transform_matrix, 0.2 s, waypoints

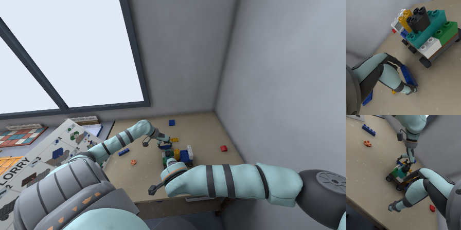R 261 231 114, 0 0 -100, 68 73 0, 50, tips 12 -3 104, 12 82 105, 5 36 62. L 389 400 22, 0 0 -100, -74 67 0, 40, tips 12 -4 105, 13 -74 105, 5 -37 56. Base. Head 40 35. Camera 104 60 623, 58 52 -63, 64 -77 -5
right matrix: -0.729 0.684 0.004 0.261 0.684 0.729 0.003 0.231 -0.001 0.005 -1.000 0.114; gripper: 0.050; thumb: 0.012 -0.003 0.104; index: 0.012 0.082 0.105; middle: 0.005 0.036 0.062
left matrix: -0.670 -0.742 0.000 0.389 -0.742 0.670 0.003 0.400 -0.002 0.002 -1.000 0.022; gripper: 0.040; thumb: 0.012 -0.004 0.105; index: 0.013 -0.074 0.105; middle: 0.005 -0.037 0.056
base: 0.000 0.000 0.000
head: 0.698 0.612

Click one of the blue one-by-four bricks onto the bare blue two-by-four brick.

right matrix: -0.752 0.657 0.055 0.268 0.659 0.752 0.035 0.240 -0.018 0.063 -0.998 0.123; gripper: 0.042; thumb: 0.012 0.003 0.104; index: 0.012 0.076 0.105
left matrix: -0.683 -0.730 -0.001 0.389 -0.730 0.683 0.001 0.399 0.000 0.002 -1.000 0.049; gripper: 0.025; thumb: 0.014 -0.019 0.104; index: 0.014 -0.060 0.105; middle: 0.005 -0.037 0.054
